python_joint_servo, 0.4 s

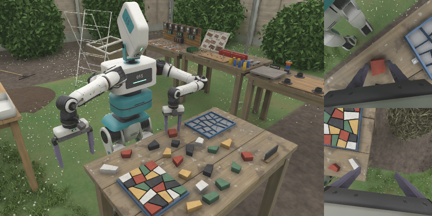R joints 116 2 103 76 61 84 106, 431 -551 198, 0 0 -100, 0 -100 0, 128. L joints 74 33 -82 119 -103 95 -125, 359 94 35, 0 0 -100, 50 87 0, 71. Torso joints 369. Base. Camera 1279 -817 873, -66 59 -47, 66 75 1
right.servo_j([2.031, 0.027, 1.792, 1.333, 1.067, 1.473, 1.858])
right.gripper.move(0.128)
left.servo_j([1.284, 0.569, -1.436, 2.075, -1.793, 1.663, -2.183])
left.gripper.move(0.071)
torso.move(0.369)
base.move(0.000, 0.000, 0.000)

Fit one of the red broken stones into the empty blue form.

left.servo_j([1.283, 0.570, -1.437, 2.077, -1.795, 1.662, -2.183])
left.gripper.move(0.031)
